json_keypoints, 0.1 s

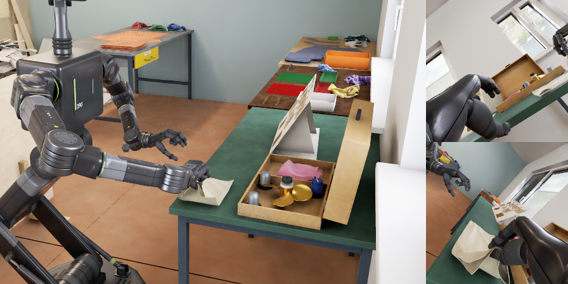R 520 -104 876, 11 54 -83, 5 83 55, 0, tips 14 39 126, 24 50 126, 6 51 126, -10 43 56, -22 42 51. L 351 204 850, 87 -16 -47, -47 8 -88, 60, tips 15 -9 124, 24 -84 125, 6 -84 125, -10 -40 66, -21 -40 59. Base. Camera 930 -1431 1556, -24 90 -36, 96 27 2
{"right": {"points": [507.3, -169.6, 975.6, 519.5, -112.8, 870.2, 520.5, -96.1, 881.2], "thumb": [13.9, 39.0, 125.6], "index": [23.7, 49.7, 125.6], "middle": [5.8, 51.1, 126.2], "ring": [-10.4, 43.0, 55.6], "little": [-22.0, 41.7, 51.1]}, "left": {"points": [246.7, 223.4, 907.2, 332.0, 207.3, 815.2, 369.3, 200.7, 885.5], "thumb": [14.9, -9.2, 124.4], "index": [23.7, -83.9, 125.3], "middle": [6.3, -84.1, 125.0], "ring": [-9.9, -39.9, 66.2], "little": [-21.5, -39.6, 59.0]}, "base": [0.0, 0.0, 0.000]}

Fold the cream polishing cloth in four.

{"right": {"points": [508.8, -159.9, 982.4, 520.0, -107.8, 874.4, 521.0, -90.3, 884.9], "thumb": [16.5, 58.4, 119.2], "index": [20.8, 40.1, 121.7], "middle": [5.8, 42.3, 122.0], "ring": [-10.6, 43.3, 55.4], "little": [-21.3, 40.9, 51.4]}, "left": {"points": [246.5, 223.3, 907.3, 331.9, 207.3, 815.4, 369.0, 200.7, 885.5], "thumb": [14.9, -9.9, 124.4], "index": [23.6, -83.5, 125.2], "middle": [6.2, -83.7, 125.0], "ring": [-9.9, -40.0, 65.6], "little": [-21.2, -39.5, 58.4]}}
